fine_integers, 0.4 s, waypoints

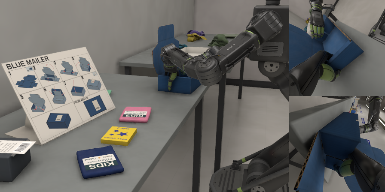R 467 -140 49, 87 -7 -49, 9 100 1, 0, tips 15 44 122, 21 56 121, 4 56 118, -12 73 122, -28 75 109. L 469 121 24, 21 6 -98, 8 99 8, 13, tips 16 -40 122, 21 -69 125, 4 -68 124, -12 -67 121, -27 -70 109. Base. Camera 55 1624 466, 33 -90 -30, -94 -34 -1
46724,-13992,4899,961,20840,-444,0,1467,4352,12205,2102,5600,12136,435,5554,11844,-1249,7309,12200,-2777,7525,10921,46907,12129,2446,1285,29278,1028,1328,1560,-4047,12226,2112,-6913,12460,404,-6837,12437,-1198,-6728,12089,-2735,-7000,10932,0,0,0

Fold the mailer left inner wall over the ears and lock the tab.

46680,-14179,4210,967,20894,-503,0,2124,6880,10848,2033,4417,11616,475,4558,11328,-1249,7338,12192,-2767,7481,10903,46890,11834,2526,1265,29282,973,0,1792,-6167,11244,2069,-6227,12286,419,-6169,12191,-1184,-6377,12000,-2741,-6982,10931,-35,-6,4
